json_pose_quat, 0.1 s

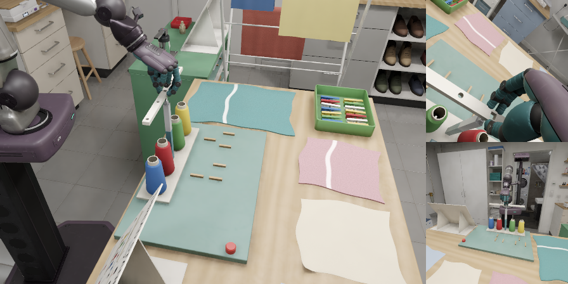R 487 -32 1159, 1 0 -100, 98 -18 1, 13, tips 15 32 125, 24 59 125, 6 59 125, -10 42 56, -22 41 51. Base. Camera 621 -857 1637, 0 78 -62, 100 1 1
{"arm": {"position": [0.487, -0.032, 1.159], "rotation": [0.002, 0.767, 0.641, 0.002], "gripper": 0.013, "thumb": [0.015, 0.032, 0.125], "index": [0.024, 0.059, 0.125], "middle": [0.006, 0.059, 0.125], "ring": [-0.010, 0.042, 0.056], "little": [-0.022, 0.041, 0.051]}, "base": [0.000, 0.000, 0.000]}

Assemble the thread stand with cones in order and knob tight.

{"arm": {"position": [0.487, -0.033, 1.156], "gripper": 0.000, "thumb": [0.017, 0.051, 0.119], "index": [0.023, 0.051, 0.122], "middle": [0.006, 0.051, 0.122], "ring": [-0.011, 0.042, 0.056], "little": [-0.021, 0.041, 0.052]}}
